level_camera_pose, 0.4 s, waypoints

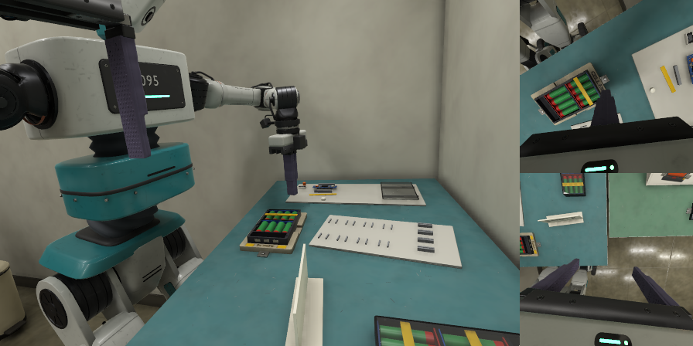R -166 31 247, 0 100 0, -46 0 -89, 128. L 69 251 804, 0 100 0, 60 0 80, 0. Base. Camera 329, -2 23 97, 99 10 0
R458508312500600500454500411128 L517563451500600500560500580000 B500500500

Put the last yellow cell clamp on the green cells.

L536563474500600500595500531037
